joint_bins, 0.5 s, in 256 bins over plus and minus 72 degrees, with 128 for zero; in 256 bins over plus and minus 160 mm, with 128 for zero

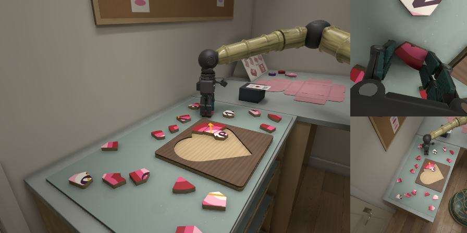R joints 115 53 61 99 104 80 -150, 764 -334 36, 0 0 -100, -19 98 0, 59. Torso joints 521. Camera 409 546 417, 47 -78 -40, -86 -50 -4

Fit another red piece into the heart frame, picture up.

135 128 128 133 131 132 154 113 128
